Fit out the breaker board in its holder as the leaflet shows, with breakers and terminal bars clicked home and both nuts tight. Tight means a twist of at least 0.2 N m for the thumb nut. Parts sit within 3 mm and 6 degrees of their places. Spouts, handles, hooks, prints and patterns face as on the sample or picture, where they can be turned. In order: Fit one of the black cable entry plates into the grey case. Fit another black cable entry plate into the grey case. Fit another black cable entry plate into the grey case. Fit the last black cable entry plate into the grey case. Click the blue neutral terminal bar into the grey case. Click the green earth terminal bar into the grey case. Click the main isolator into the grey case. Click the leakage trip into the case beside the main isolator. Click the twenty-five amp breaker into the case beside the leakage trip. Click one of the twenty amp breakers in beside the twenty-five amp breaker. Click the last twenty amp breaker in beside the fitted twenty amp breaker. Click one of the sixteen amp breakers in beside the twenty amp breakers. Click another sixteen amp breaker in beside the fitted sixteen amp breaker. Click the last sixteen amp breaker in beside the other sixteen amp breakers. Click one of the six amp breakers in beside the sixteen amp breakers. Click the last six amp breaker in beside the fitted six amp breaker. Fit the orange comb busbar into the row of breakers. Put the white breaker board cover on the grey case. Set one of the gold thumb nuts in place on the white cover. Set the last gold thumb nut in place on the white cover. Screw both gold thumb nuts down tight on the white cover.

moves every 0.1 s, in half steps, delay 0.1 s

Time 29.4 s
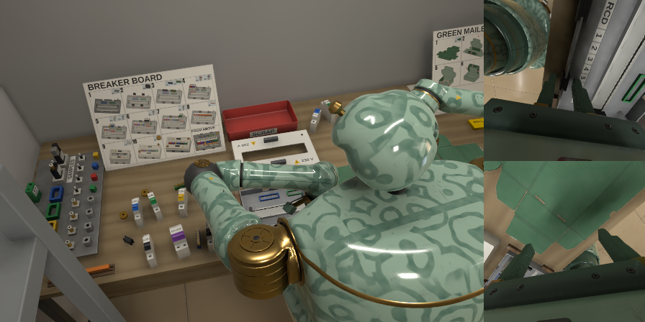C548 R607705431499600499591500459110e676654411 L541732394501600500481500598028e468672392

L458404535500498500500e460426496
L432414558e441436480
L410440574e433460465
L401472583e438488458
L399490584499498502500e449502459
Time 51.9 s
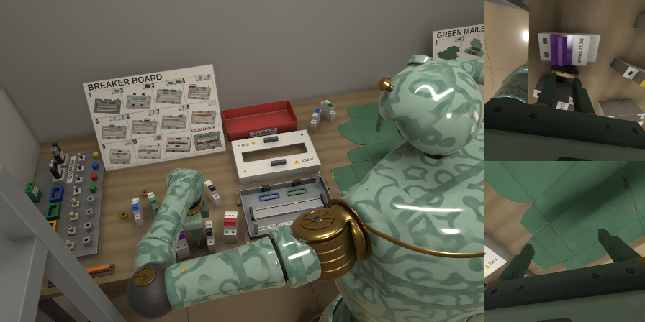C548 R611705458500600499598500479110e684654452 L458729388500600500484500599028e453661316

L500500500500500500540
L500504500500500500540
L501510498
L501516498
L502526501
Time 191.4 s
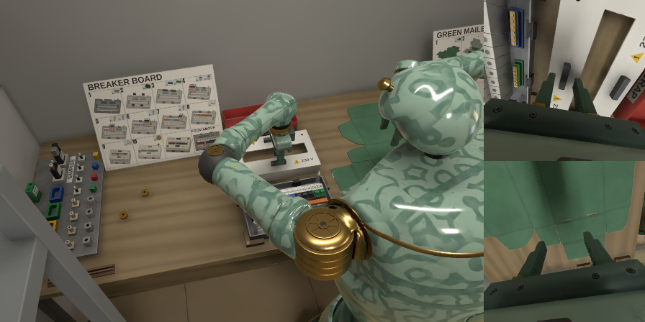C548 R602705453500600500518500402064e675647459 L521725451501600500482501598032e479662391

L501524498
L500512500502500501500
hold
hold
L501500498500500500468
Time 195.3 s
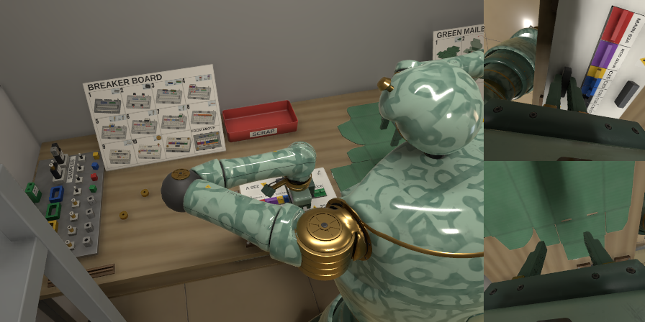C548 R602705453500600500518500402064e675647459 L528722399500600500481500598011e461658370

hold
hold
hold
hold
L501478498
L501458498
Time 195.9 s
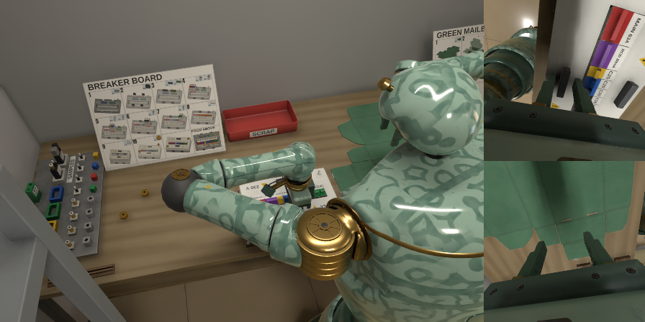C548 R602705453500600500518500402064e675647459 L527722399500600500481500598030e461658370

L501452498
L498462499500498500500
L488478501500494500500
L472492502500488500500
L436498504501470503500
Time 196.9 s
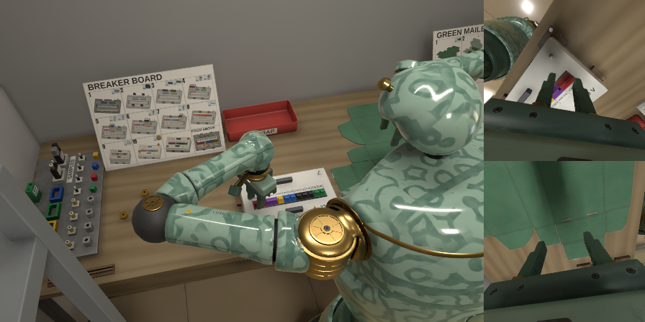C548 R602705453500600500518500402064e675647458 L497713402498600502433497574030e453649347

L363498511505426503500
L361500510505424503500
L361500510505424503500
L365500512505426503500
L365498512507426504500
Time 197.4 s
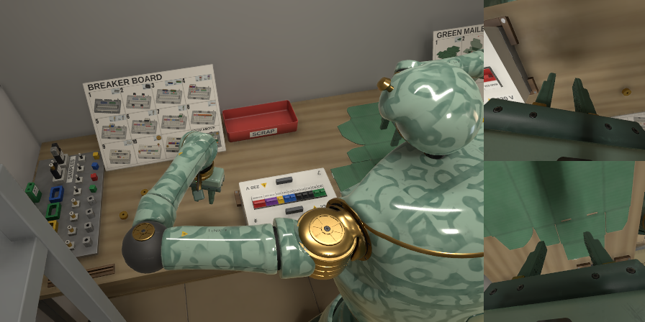C548 R602705453500600500518500402064e675647458 L461713405495600504401495515030e451649332

L365498512508426502500
L362498513508424502500
L364500514508426502500
L364506514510426503500
L367516513510428503500
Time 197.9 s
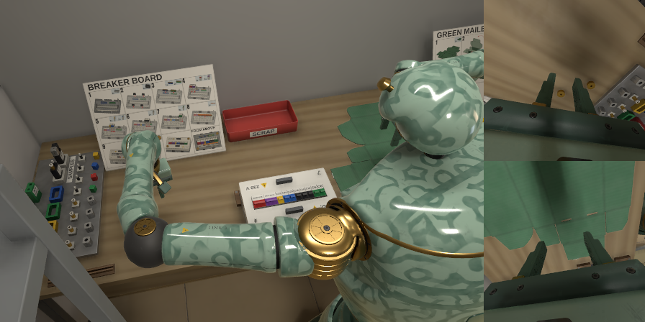C548 R602705453500600500518500402064e675647459 L422714409492600506418497443030e451651338

L386540511508440502500
L406564510508454502500
L429574508505466503500
L459566507503480504500
L482548505
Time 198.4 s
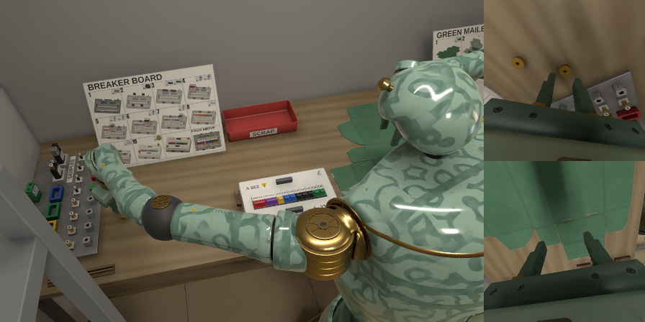C548 R602705453500600500518500402064e675647459 L400727410490599507445500416030e454658353

L496524505
L500506504502500501500
hold
hold
L504506502500500500514
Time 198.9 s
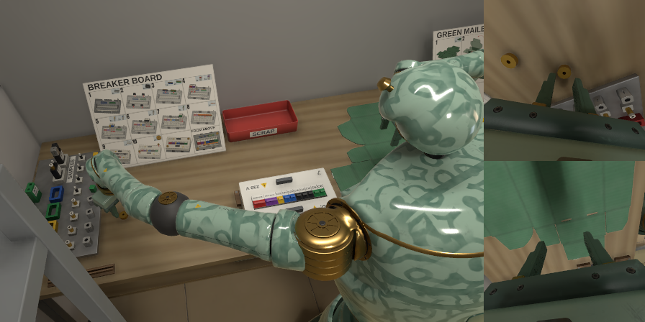C548 R602705453500600500518500402064e675647459 L398732411489599508447501415030e456662358

L504514502
L502524501
L502530501
L502526501501500503500
L500520500
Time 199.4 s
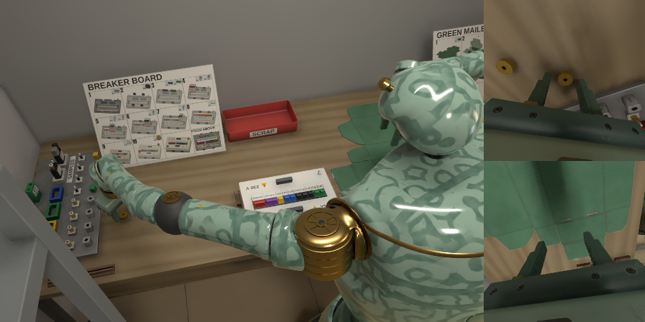C548 R602705453500600500518500402064e675647459 L399737411489599508447501415044e458665361

L499510497
hold
hold
hold
L500498500500500500469
hold
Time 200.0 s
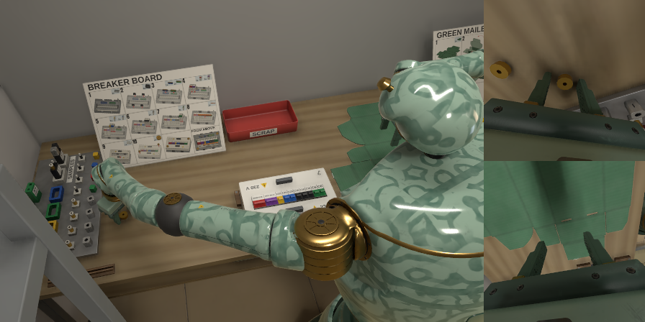C548 R602705453500600500518500402064e675647459 L399739411488599508447501415044e458666361

hold
hold
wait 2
L506478501
L516452503500502500500e480462463
L538428503e472442439
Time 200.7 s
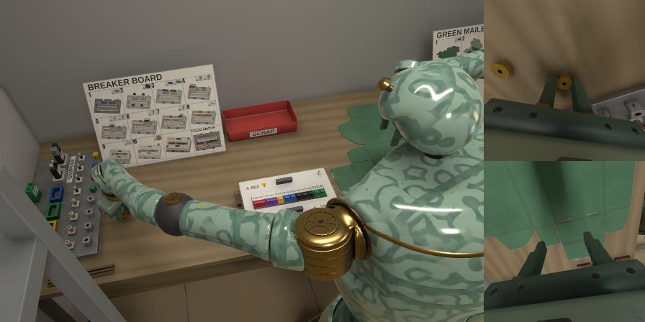C548 R602705453500600500518500402064e675647459 L399738411488599508447500415025e457665360

L564414507501504498500
L586412511499506497500
L609418518499510497500
L626436520499514497500
L635464520499518497500
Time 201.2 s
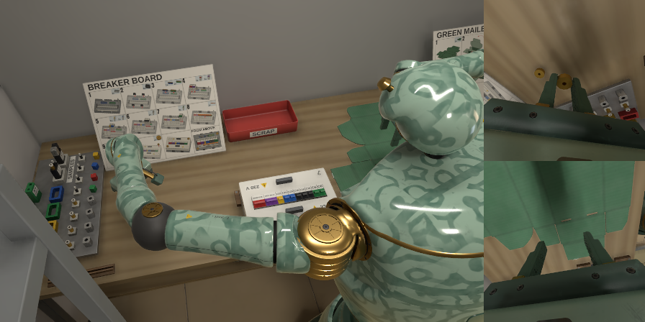C548 R602705453500600500518500402064e675647459 L417717414488599509443500418025e452651343

L635488520499520497500
L634500521501522498500e501486507
L634500521501526498500e502488519
L636498522498528499500
L636498522498528499500
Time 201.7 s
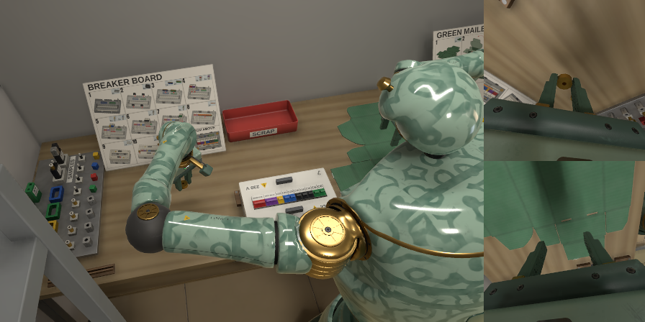C548 R602705453500600500518500402064e675647459 L452713419490599511429501430025e452647341

L636500522501528498500
L636500522501526498500
L636500522501528498500
L634498521500528500500
L636500522500526500500
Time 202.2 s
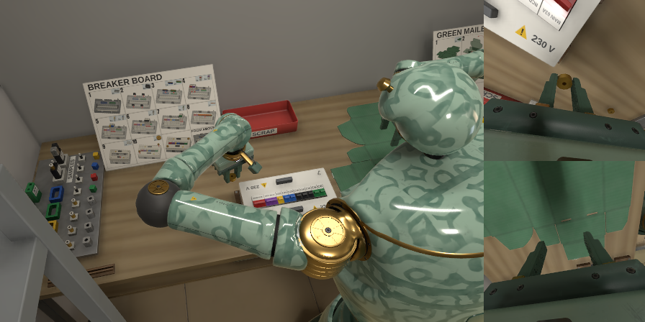C548 R602705453500600500518500402064e675647459 L487713424493599513414500450025e455646356

L636498522501526498500
L634498521499524497500
L634498521499520497500
L636498522500516500500
L631500520503514499500
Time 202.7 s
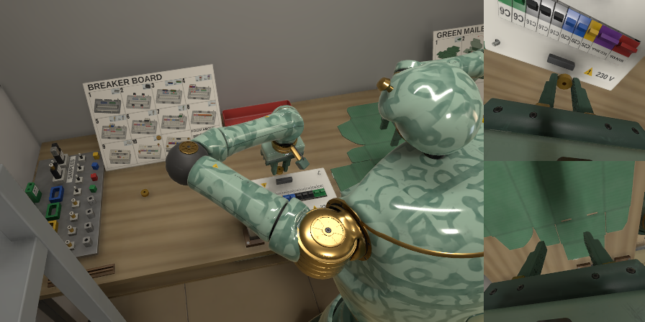C548 R602705453500600500518500402064e675647459 L526713430496599513404500471025e472643385

L621500517501510498500
L593504514501506498500
L556514509
L522520504501502498500
L504514500
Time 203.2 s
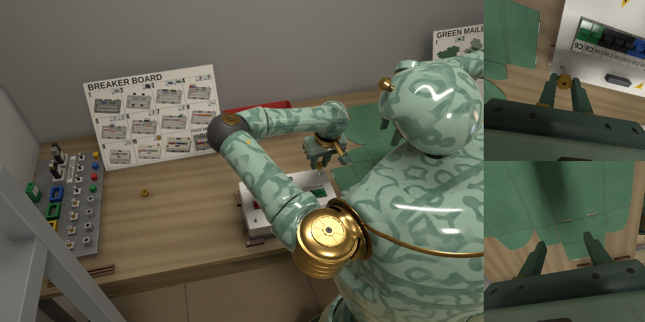C548 R603705453500600500518500402064e675647459 L549714433497599514403500477025e486643397

hold
hold
L501506498
L499514497501500503500
L499518497
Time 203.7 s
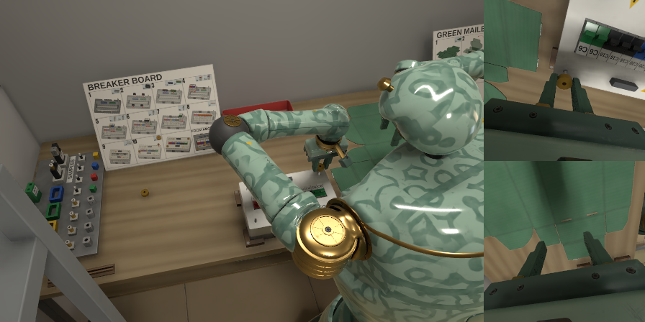C548 R603705453500600500518500402064e675647459 L550717433498599514403501478025e486645398

L501518498
L500512500
hold
hold
L500500500500500500520
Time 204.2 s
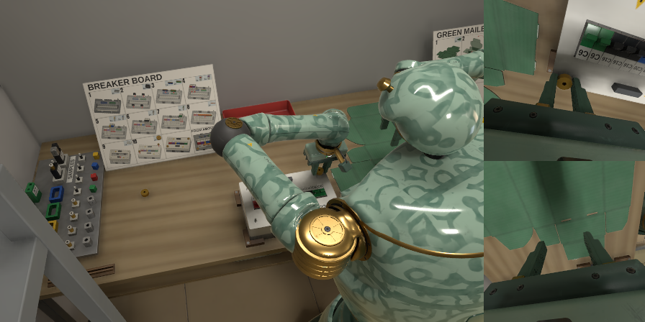C548 R602705453500600500518500402064e675647459 L550720433497599514403500478024e487647398

hold
hold
hold
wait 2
L500476500
L494458499500502500500
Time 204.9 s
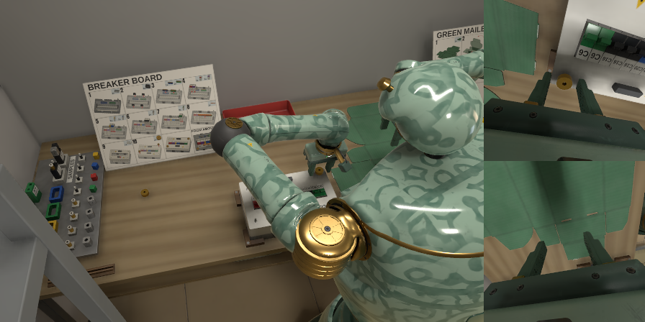C548 R603705453500600500518500402064e675647459 L550720433497599514403500478044e487647398

L466456497499508502500
L433470496498518504500
L399486497496530507500
L374496498494542513500e424518432
L364500496491550513500
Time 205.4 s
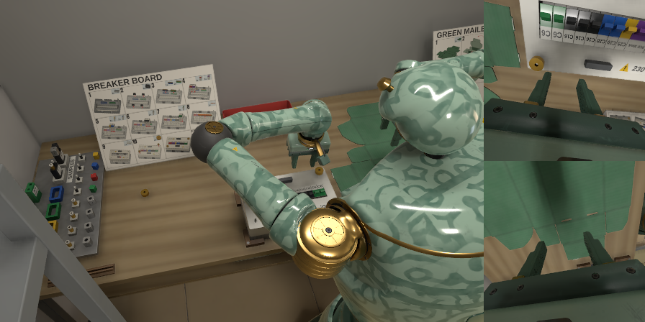C548 R602705453500600500518500402064e675647459 L533712433495599513400496494044e477642390

L360500496491554513500
L362500495491556513500
L360500496490556515500
L360500496488556514500
L360500496489556513500
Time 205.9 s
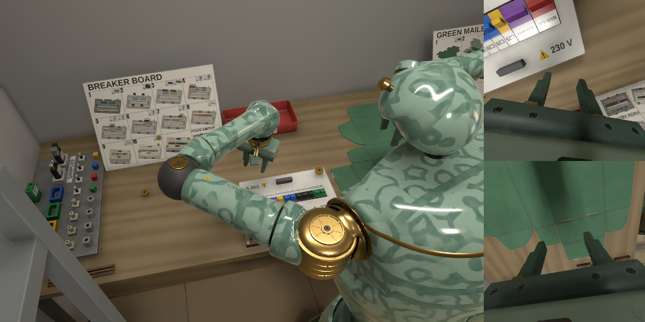C548 R602705453500600500518500402064e675647458 L497712433489599509411486543044e461648371

L361498497489556513500
L360498496487556514500
L361498497487556514500
L363500498488556512500
L359500498486556511500
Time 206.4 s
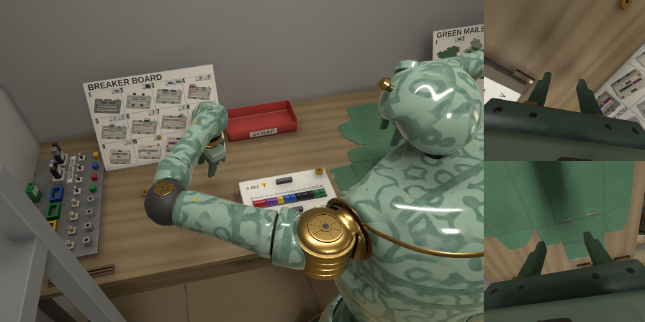C548 R603705453500600500518500402064e675647458 L461712432483598506445486582044e456652359

L359500498486554511500
L362506499486554511500
L365518498486552511500
L378550498487542509500
L394578499490532506500
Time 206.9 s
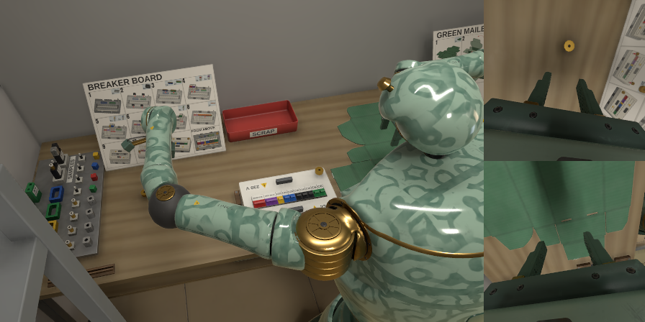C548 R602705453500600500518500402064e675647458 L424715432478597502491495599044e456657360

L428582501495520506500
L466564501499510506500
L490534502
hold
L501502503
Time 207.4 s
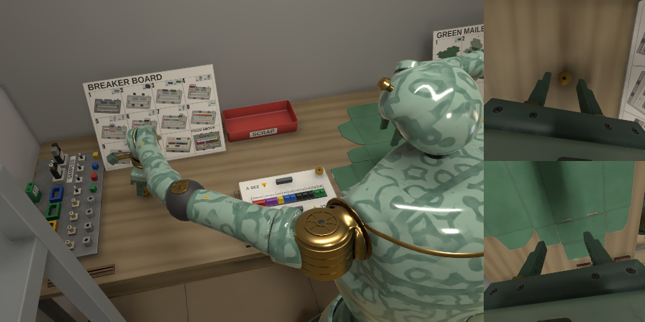C548 R602705453500600500518500402064e675647459 L411731431475597502503499600044e462666370

L501500503500500500500
hold
hold
L502506501
L500514500
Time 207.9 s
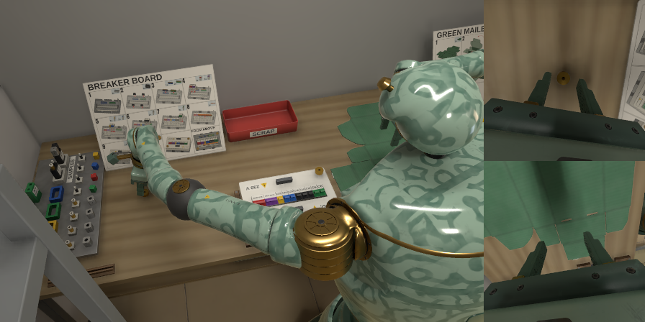C548 R602705453500600500518500402064e675647459 L411731432475597502503499600044e463666370

L500524500
L500530500
L500528500
L501520498
L501510498
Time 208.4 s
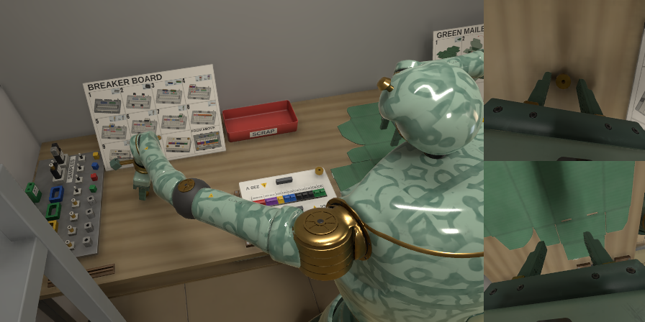C548 R602705453500600500518500402064e675647459 L411738432475597502503499600044e465669373

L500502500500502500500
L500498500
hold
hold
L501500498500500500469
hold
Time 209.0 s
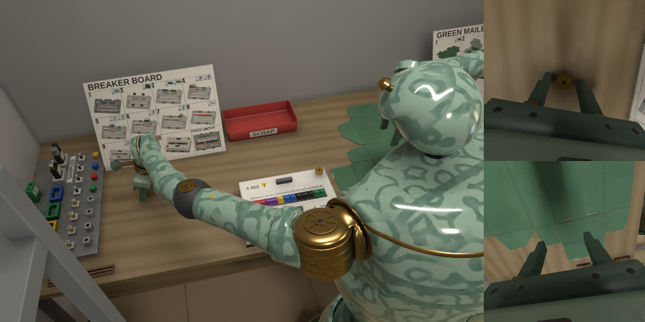C548 R602705453500600500518500402064e675647459 L411739432475597502504499600044e465669373

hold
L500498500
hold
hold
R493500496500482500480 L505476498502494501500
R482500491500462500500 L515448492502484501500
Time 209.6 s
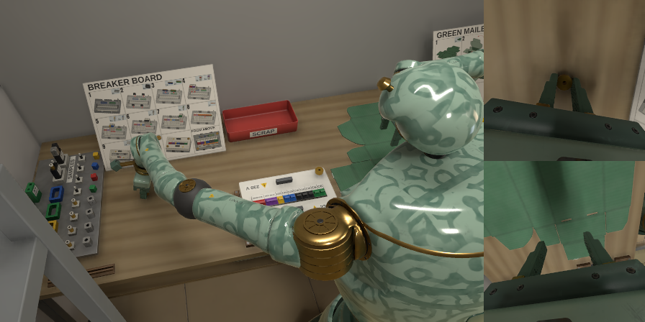C548 R602705453500600500519500402064e675647459 L411739432475597502504499600024e465669373

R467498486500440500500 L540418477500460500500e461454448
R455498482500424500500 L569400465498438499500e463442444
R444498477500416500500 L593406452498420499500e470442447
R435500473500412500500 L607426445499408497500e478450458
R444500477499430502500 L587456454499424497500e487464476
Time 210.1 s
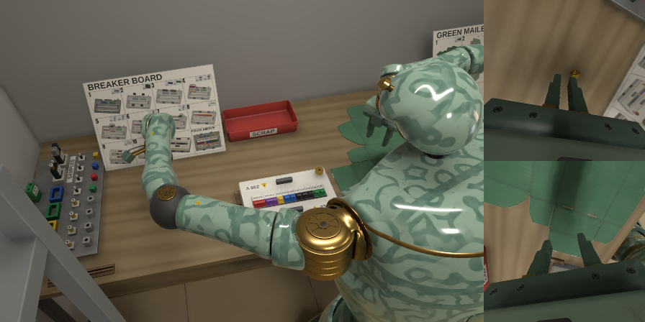C548 R591705449500600500573499432044e664645464 L427717424476597491456498590013e457658360

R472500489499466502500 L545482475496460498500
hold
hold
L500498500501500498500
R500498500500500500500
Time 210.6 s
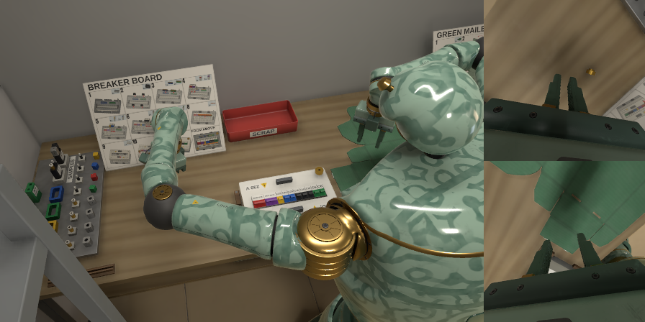C548 R586705447500600499587500451044e656643467 L435714420480597484435499576013e455654357

hold
L501500498
L500498500500498500533
L500498500502486505500
L499498502505468512500
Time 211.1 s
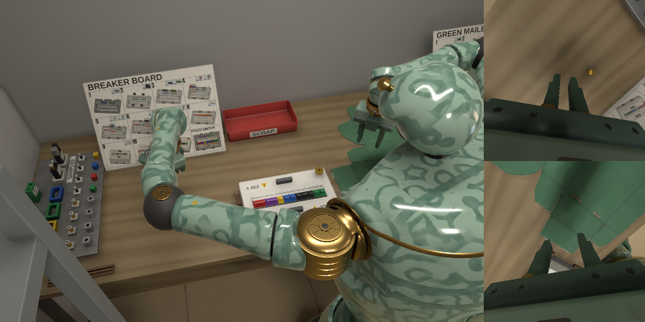C548 R586705447500600499587500451044e656643467 L435714420480597484433499575031e455654357

L496498505509442518500
L493498505515422525500
L491498509517412528500
L489496513520410532500
L488496516522410533500
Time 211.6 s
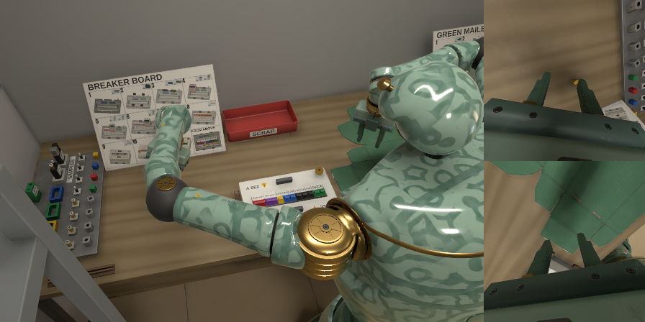C548 R586705447500600499587500451044e656643466 L433713422472594480405477521046e456652360

L486498520525410535500
L482496523527410536500
L481496524528412538500
L482496527530414539500
L483496525533416538500
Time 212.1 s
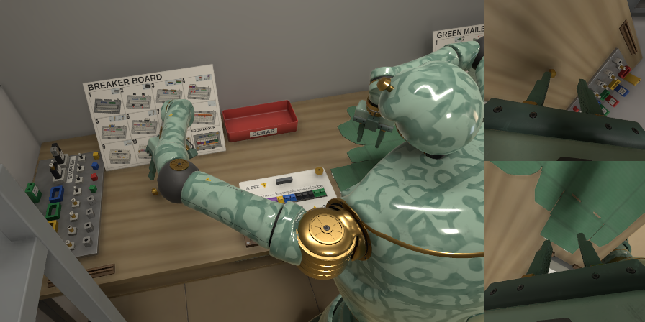C548 R586705447500600499587500451044e656643467 L429713428462588474433454442046e461650370

L484496523536416540500e527494545
L484498519535418542500
L488504516539418544500
L490518511539420544500
L491550509540426542500
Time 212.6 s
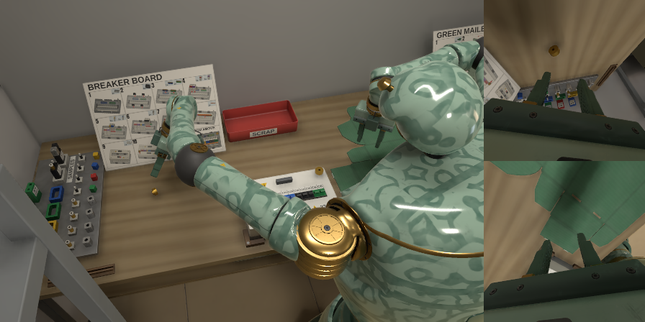C548 R586705447500600499587500451044e656643466 L425714433452582468511470405046e468650382

L494582508539434539500
L496586505528456529500
L499568502514478516500
L501538498506492505500
L501514498502498501500
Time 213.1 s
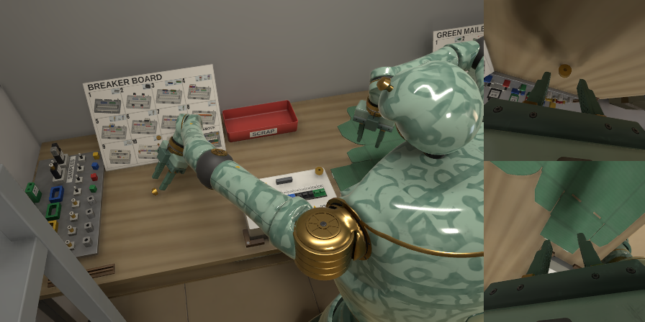C548 R586705447500600499587500451044e656643466 L424732434447577465555500416046e478665390

hold
hold
L495506497500500500500
L490512493
L488518492500498500500
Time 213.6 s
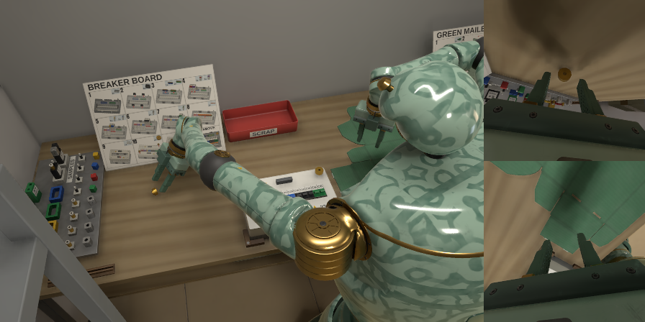C548 R586705447500600499587500451044e656643466 L423733434447577465555500416046e479666390

L488518492
L488518492500498500500
L489516490500498500500e545536522
Le533526514
hold
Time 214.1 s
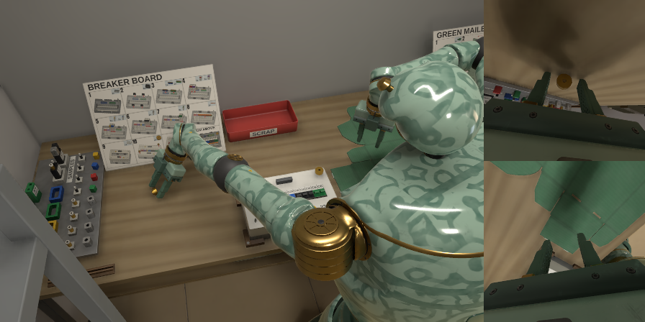C548 R586705447500600499587500451044e656643467 L420738432448577464557500418046e488674394

L498498499
L501500498
hold
hold
L501498498500500500467
hold
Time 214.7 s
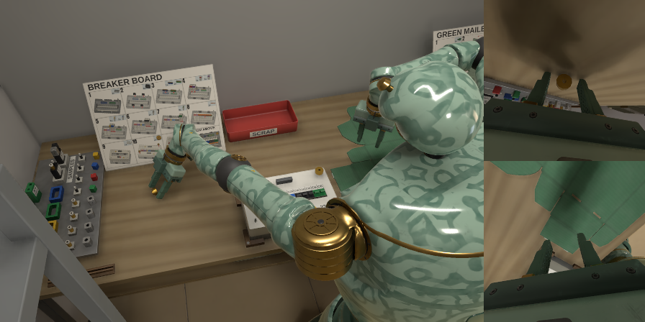C548 R586705447500600499587500451044e656643467 L420738432448577464557500418046e488674394

hold
hold
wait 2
R493498496500486500500 L499480502e453464477
R486498493500472500500 L502460501e428438465
R477498489500460500500 L507442495505502494500
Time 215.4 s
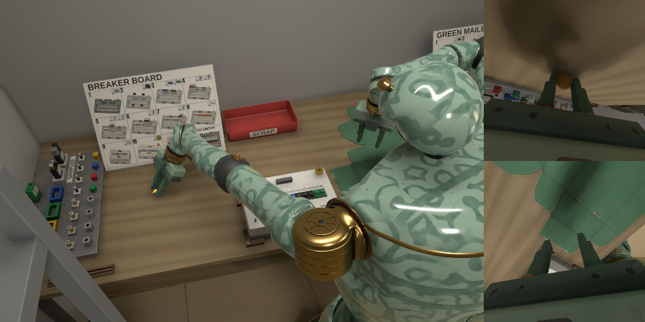C548 R586705447500600499589500454044e655643467 L420737432448577464556499417025e484672393

R469500485500450500500 L519432489509504487500
R465500485502446501500 L527424486511504481500
R457498483502438501500 L538430481514506476500
R440498477500424500500 L564438469521510466500
R426498470500414500500 L585454459525512459500
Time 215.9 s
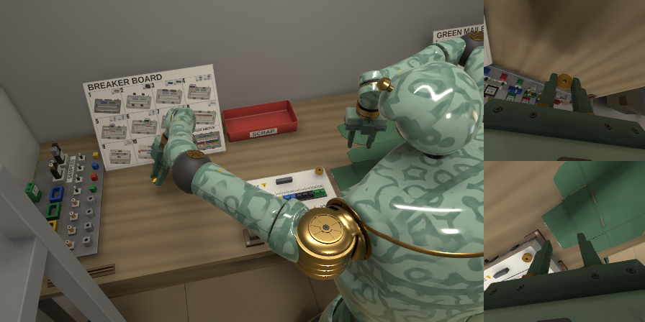C548 R577705444500600500600500498044e645641468 L425720430456585473553500415025e465651377

R421498466500408500500 L596478454525512454500
R425498468500408500500 L598496455521514452500
R425500472499408502500 L600502455522514451500
R433506474499410502500 L601500454522514451500
R449518477499420502500 L602500452519514452500
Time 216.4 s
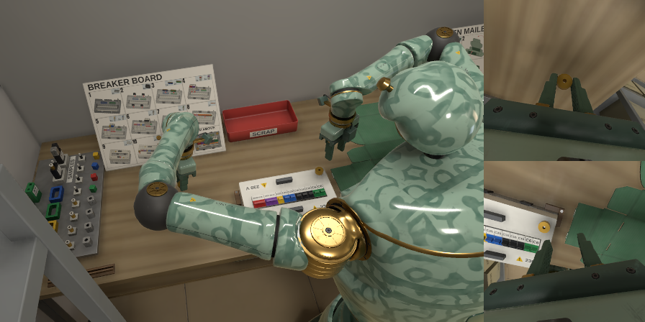C548 R557705436501600500570500572044e621636467 L449715418490599496542500409025e453646349

R465530485502438501500 L603498453517514451500
R483540494502464501500 L603498453518514449500
R495534497499486502500 L600496451517514448500
R501518498 L601494449514514449500
L601492449514514449500
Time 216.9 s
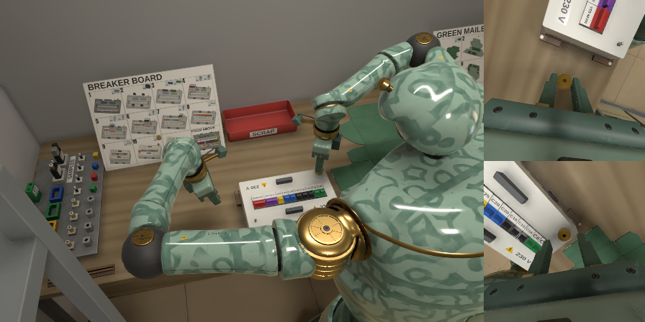C548 R549713432500600500530500595044e611638465 L475714406533594510530500405025e451651328

L598492450514516449500
L586492455511514450500
L569494465509512455500
L545502477507508468500
L520518490503504484500
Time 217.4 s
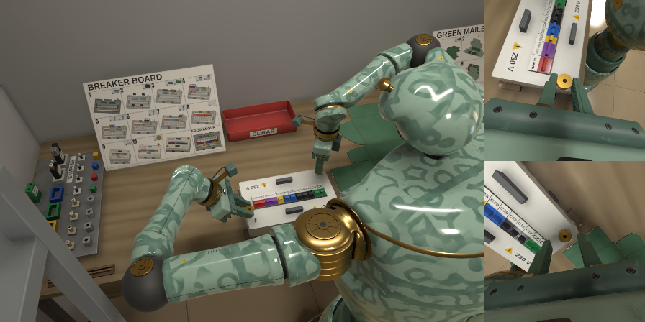C548 R549713432500600499530501595044e611639465 L498712394570570512517500402025e453655317

L506524496
L501516498
L498504499500500500500
hold
hold
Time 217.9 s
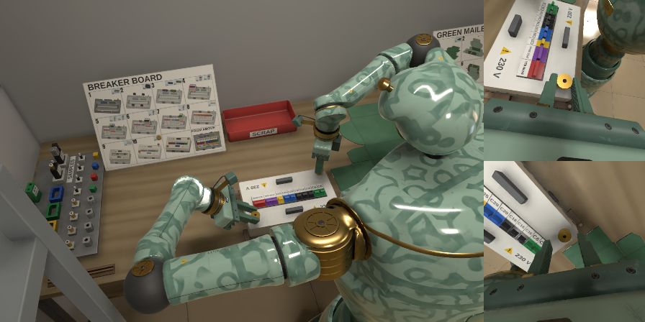C548 R549713432500600499530501595044e611639465 L501716392576564512516500401025e453657317

R500512500 L501506498
R500526500 L503512499
R500534500 L503516499
R500534500 L500516500
R501522498
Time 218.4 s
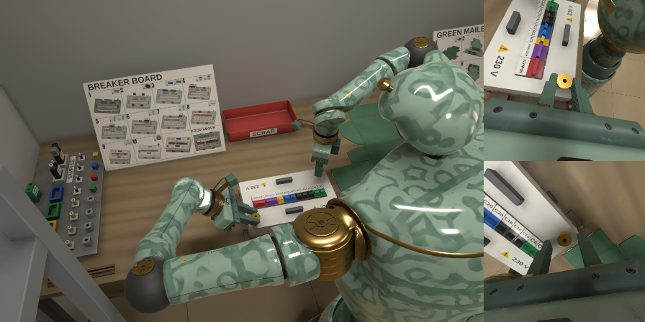C548 R549718433500600499530501595044e610642465 L501718392576564512516500401025e453658318

hold
L501502498500502500500
hold
L500502500500500500500
L500502500500500500519
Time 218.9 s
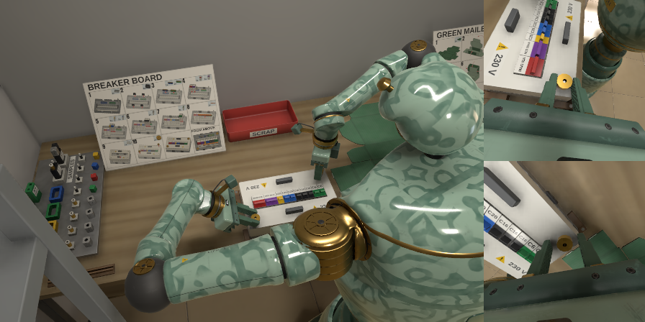C548 R549721432500600499530501595044e610643465 L501719392576564511515500401025e453658318

hold
hold
hold
hold
hold
L501498498501504512500
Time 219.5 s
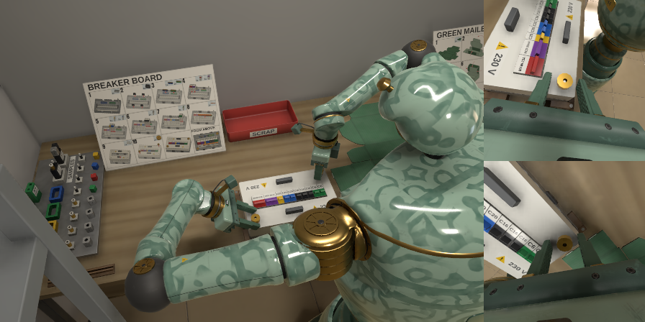C548 R549721432500600499530501595044e610643465 L501720392576564511515500401044e453658318

L503498499501510525500
L503498499500516540500
L500498500501520552500
L500498500501524561500e494480539
L500500500501526565500
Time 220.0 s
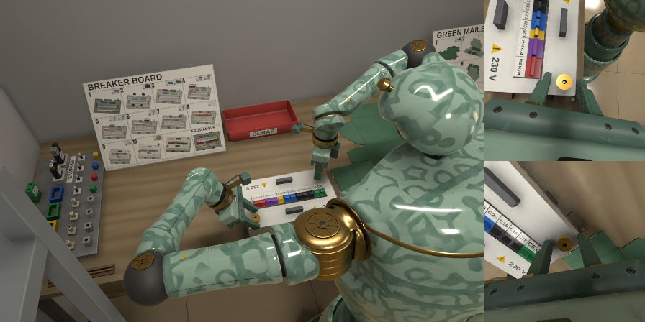C548 R549721432500600499530501595044e610643465 L501720392557582505504503400044e452656321

L498502499502524563500
L496502500502522559500
L497502501502518546500
L498502499501514534500
L499500497500508518500
